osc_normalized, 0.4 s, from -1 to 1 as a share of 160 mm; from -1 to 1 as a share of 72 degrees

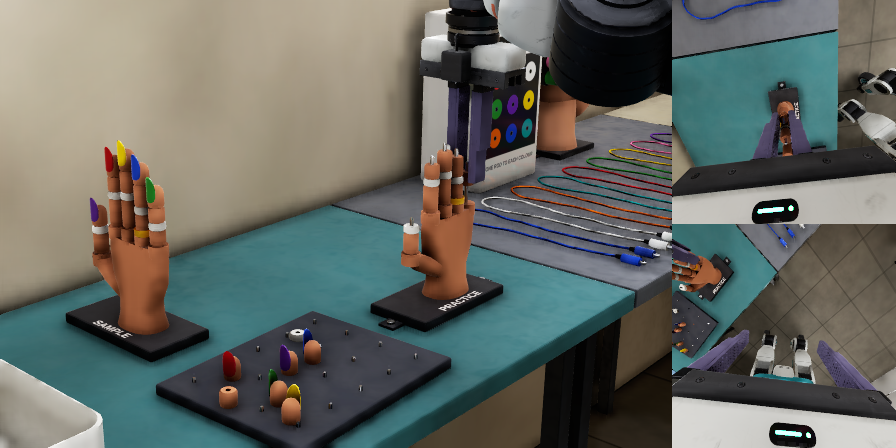R 370 45 348, 0 0 -100, -1 -100 0, 128. L 520 330 169, 0 0 -100, -61 -79 0, 18. Camera -824 390 553, 94 8 -32, 8 -100 0

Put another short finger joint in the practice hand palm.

[0.000, 0.000, 0.000, 0.000, 0.000, 0.000, -1.00, 0.000, 0.002, -0.125, 0.000, 0.002, 0.001, 0.54]
